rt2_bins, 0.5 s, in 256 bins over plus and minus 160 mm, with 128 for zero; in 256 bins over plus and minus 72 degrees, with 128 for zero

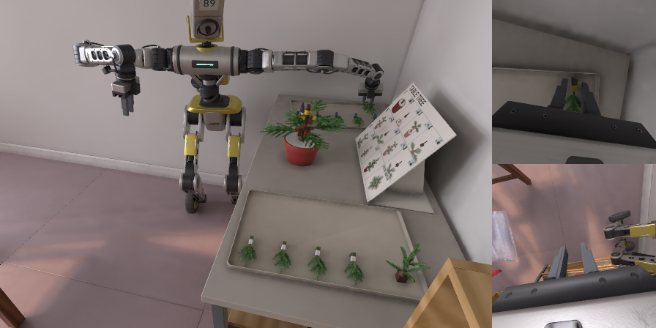R 396 -252 937, -2 -16 -99, -99 12 0, 25. L -86 820 811, -42 18 -89, 21 97 9, 25. Base. Camera 1374 242 1376, -83 -4 -56, -5 100 1

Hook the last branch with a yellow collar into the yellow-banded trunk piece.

0 128 128 128 128 128 128 197 128 128 132 128 128 128 255 128 128 128
